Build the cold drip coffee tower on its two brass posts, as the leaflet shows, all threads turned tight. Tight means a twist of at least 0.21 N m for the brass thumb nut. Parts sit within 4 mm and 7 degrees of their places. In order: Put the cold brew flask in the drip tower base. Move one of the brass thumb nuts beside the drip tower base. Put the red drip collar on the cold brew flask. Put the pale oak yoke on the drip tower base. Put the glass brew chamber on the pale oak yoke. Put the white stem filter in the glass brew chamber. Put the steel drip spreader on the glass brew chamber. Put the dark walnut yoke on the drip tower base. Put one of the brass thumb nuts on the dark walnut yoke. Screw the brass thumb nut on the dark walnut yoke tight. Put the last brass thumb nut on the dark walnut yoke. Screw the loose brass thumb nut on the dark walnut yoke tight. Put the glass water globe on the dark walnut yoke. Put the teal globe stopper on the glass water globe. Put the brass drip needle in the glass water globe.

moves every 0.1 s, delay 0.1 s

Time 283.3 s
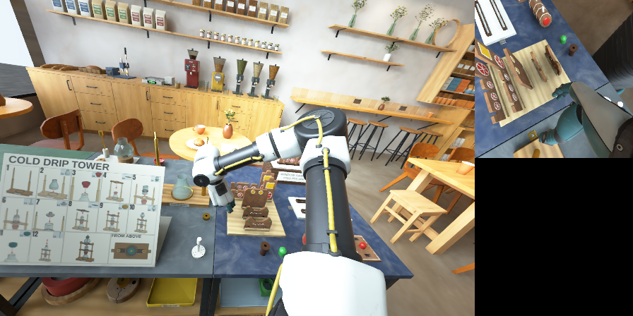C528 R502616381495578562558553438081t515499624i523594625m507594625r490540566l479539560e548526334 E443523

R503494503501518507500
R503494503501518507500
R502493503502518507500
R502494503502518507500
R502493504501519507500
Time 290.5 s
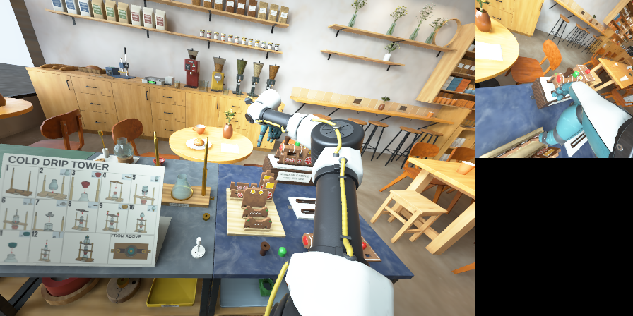C528 R542574434494600506564500576081t515499624i523594625m507594625r490540566l479539560e557531333 E443523

hold
hold
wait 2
B503501500
B508503501
B514505501
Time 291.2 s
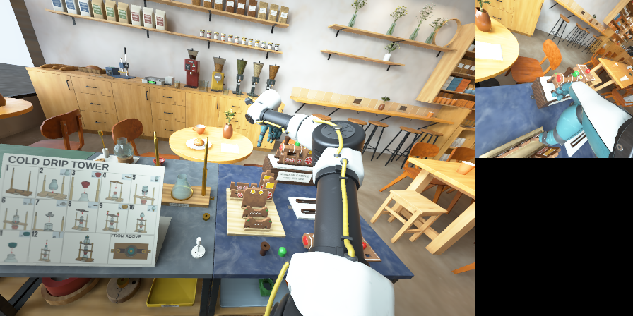C528 R542574434494600506564500576081t515499624i523594625m507594625r490540566l479539560e557532333 E443523

R497498498500500500500 B519506502
B524508503
B529510503
B534512504
B538513504
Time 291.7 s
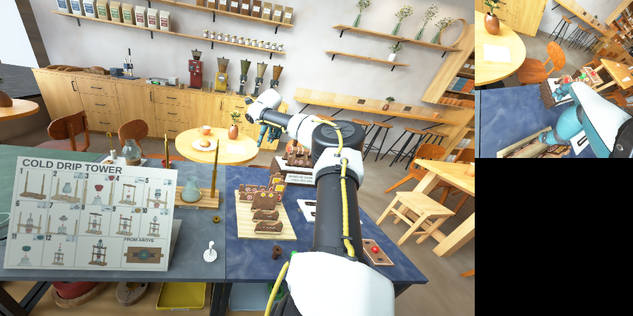C528 R541574433493600506564500576081t515499624i523594625m507594625r490540566l479539560e557531333 E443523

B541514505
B544515505
B547517505
B550518505
B552518506
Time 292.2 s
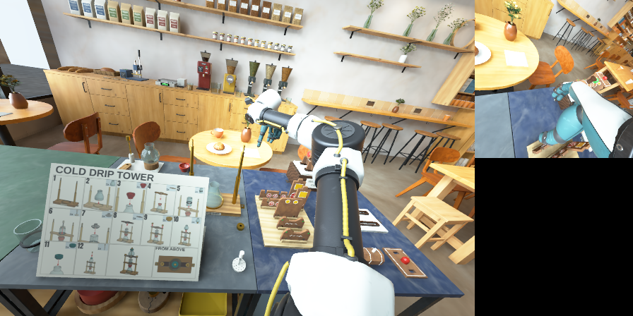C528 R542574433493600506564500576081t515499624i523594625m507594625r490540566l479539560e557531333 E443523

B553518506
B553518506
B553518505
B551518505
B550518505
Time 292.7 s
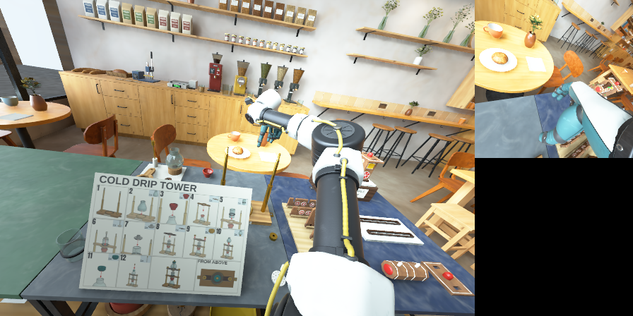C528 R542574433494600506564500576081t515499624i523594625m507594625r490540566l479539560e558531333 E443523

B548517506
B545515505
B543514505
B538513504
B534512504
